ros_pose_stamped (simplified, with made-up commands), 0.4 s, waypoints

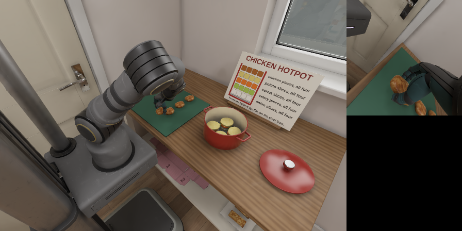R 356 92 80, 0 0 -100, 11 99 0, 38, tips 13 12 105, 18 62 105, 3 64 105. Base. Camera -33 -431 625, 49 56 -67, 72 -69 -4
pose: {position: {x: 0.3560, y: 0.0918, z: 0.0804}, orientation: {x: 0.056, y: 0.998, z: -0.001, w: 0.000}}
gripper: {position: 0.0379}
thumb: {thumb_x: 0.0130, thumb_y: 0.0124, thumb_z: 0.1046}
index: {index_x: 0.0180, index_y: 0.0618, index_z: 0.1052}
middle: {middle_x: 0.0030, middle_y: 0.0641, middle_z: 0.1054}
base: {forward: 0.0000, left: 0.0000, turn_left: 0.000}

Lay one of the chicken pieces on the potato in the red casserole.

pose: {position: {x: 0.4005, y: 0.0031, z: 0.1136}, orientation: {x: 0.219, y: 0.976, z: 0.000, w: -0.001}}
gripper: {position: 0.0218}
thumb: {thumb_x: 0.0131, thumb_y: 0.0202, thumb_z: 0.1038}
index: {index_x: 0.0179, index_y: 0.0595, index_z: 0.1048}
middle: {middle_x: 0.0031, middle_y: 0.0611, middle_z: 0.1049}
